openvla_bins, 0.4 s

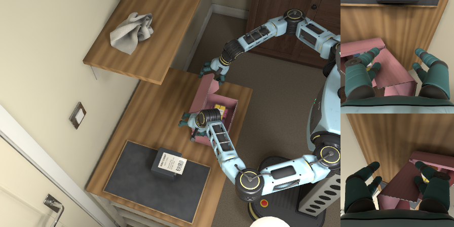R 189 -173 1634, -40 48 78, 87 46 17, 71, tips 19 -43 131, 19 44 131, -19 47 131, -19 -44 131. L 91 56 1507, -28 19 94, -87 -47 -16, 72, tips 18 44 131, 19 -44 131, -19 -47 131, -19 44 131. Base. Camera 1517, -7 -50 -86

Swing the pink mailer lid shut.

127 137 128 92 113 85 125 128 131 128 128 125 128 128 122 128 128 131 128 132 126 136 150 174 154 128 128 124 128 128 131 128 128 134 128 128 125 128 128 128 128
